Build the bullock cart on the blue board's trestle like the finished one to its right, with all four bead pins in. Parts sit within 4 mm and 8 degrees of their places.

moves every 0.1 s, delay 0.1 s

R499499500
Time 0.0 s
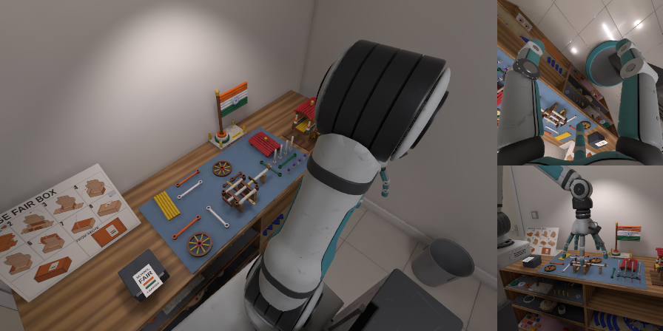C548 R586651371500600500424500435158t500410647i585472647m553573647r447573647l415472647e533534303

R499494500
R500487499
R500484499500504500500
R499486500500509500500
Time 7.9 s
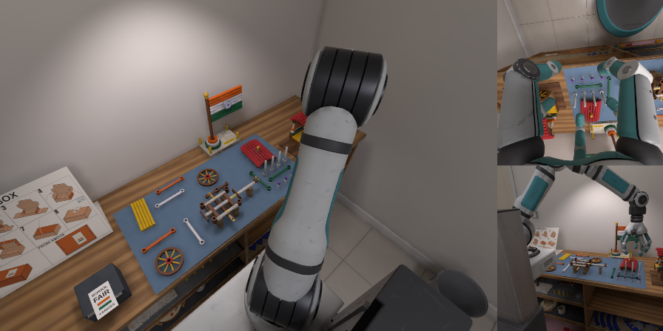C548 R563656414500600500406500533095t500444647i551484646m533545647r467545647l449483646e533546329

R492507514t500505500i495501500m497496500r503496500l505501500
R492507514t500505500i495502500m497496500r503496500l505501500
R493508514t500505500i495502500m497496500r503496500l505501500
R493508514t500505500i495502500m497496500r503496500l505502500
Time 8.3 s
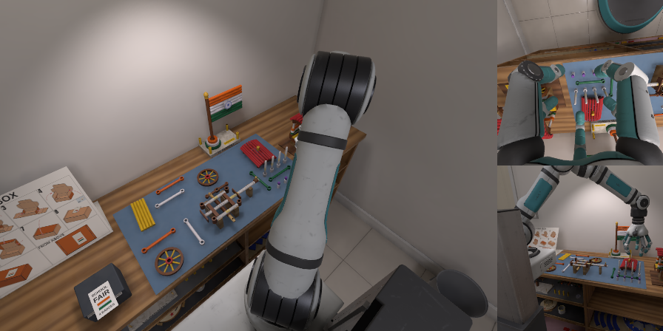C548 R560659420500600500406500533085t500450647i546485647m530541647r470541647l454485647e533549333

R492507514t500505500i495501500m497496500r503496500l505502500
R492507514t500505500i495502500m497496500r503496500l505502500
R492507514t500505500i495502500m497496500r503496500l505502500
R492507514t500505500i496502500m497496500r503496500l505502500
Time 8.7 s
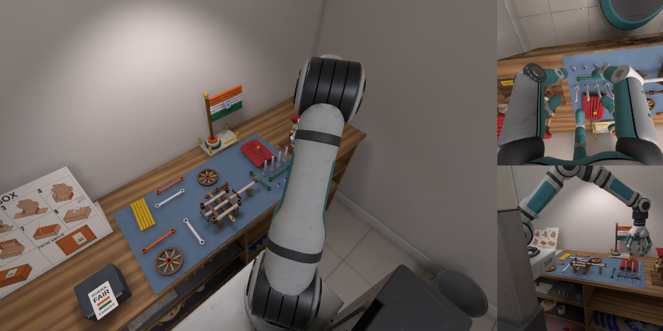C548 R557663427500600500406500533073t500456647i540487646m526536647r474536647l460487647e533553339

R492507514t500505500i495501500m497496500r503496500l505502500
R493507513t500505500i495501500m497496500r503496500l505501500
R493508513t500505500i495501500m497496500r503496500l505501500
R492507514t500505500i496502500m497496500r503496500l505501500
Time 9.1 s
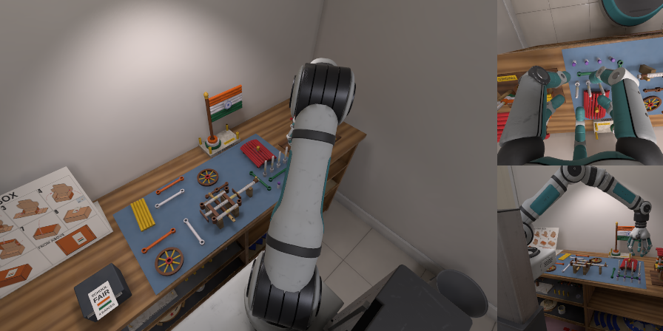C548 R554666434500600500406500533061t500463647i534489647m523531647r477531647l466489647e532558344

R492507514t500505500i496502500m497496500r503496500l505502500
R492507514t500505500i496502500m497496500r503496500l505502500
R493507513500500500500t500505500i495501500m497496500r503496500l505502500
R493507513t500505500i495501500m497496500r503496500l505502500
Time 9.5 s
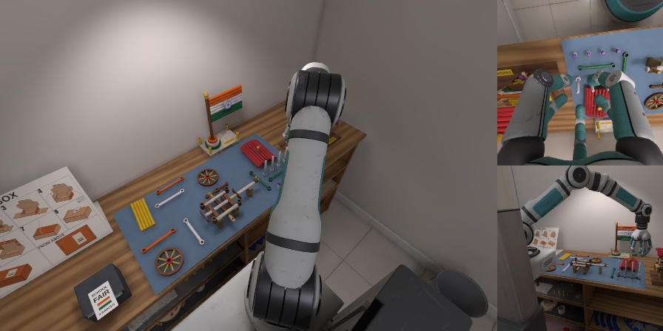C548 R550671441500600500406500533047t500470647i529491647m519526647r481526647l472491647e531565351

R492507514t500505500i495501500m497496500r503496500l504502500
R492507514t500505500i495502500m497496500r503496500l505502500
R493507513t500505500i495502500m497496500r503496500l505501500
R493507513t500505500i495502500m497496500r503496500l505501500
